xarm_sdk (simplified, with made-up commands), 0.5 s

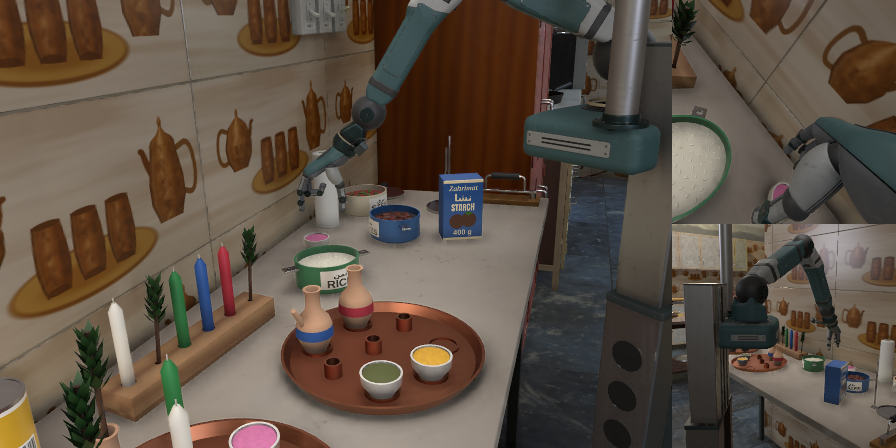R 452 484 143, 0 0 -100, 65 76 0, 53, tips 15 1 124, 15 93 125, 6 44 74. Base. Camera -670 1106 529, 82 -48 -32, -52 -85 -5
arm.set_servo_cartesian([451.8, 483.8, 142.6, -179.9, -0.2, 139.2])
arm.set_gripper_position(469)
arm.move_thumb(15.1, 0.6, 124.3)
arm.move_index(15.2, 93.1, 125.5)
arm.move_middle(6.1, 44.0, 73.7)
base.move(0.0, 0.0, 0.0)

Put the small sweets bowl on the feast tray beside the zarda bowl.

arm.set_servo_cartesian([535.8, 453.8, 81.6, -180.1, -0.1, 132.3])
arm.set_gripper_position(471)
arm.move_thumb(15.2, 1.0, 124.3)
arm.move_index(15.3, 93.3, 125.4)
arm.move_middle(6.1, 44.0, 73.8)
